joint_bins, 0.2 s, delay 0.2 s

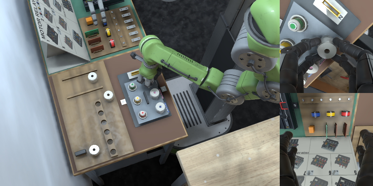R joints 22 -33 88 61 113 156 2, 415 -331 208, 0 0 -100, 0 100 0, 126, tips 18 -74 147, 18 74 147, -18 74 147, -18 -74 147. L joints -45 -40 61 81 134 128 -145, 287 -9 71, 0 0 -100, -82 -58 0, 21, tips 19 19 146, 18 -18 145, -18 -16 146, -18 18 146. Torso joints 780. Base. Camera 513 488 1261, -13 -35 -93, -94 33 1

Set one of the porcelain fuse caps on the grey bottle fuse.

128 128 128 128 128 128 128 255 128 128 128 128 128 128 128 128 128 128 128 128 128 128 128 128 128 129 131 55 128 128 128 128 128 128 128 127 128 128 128 128 128 128 128 128
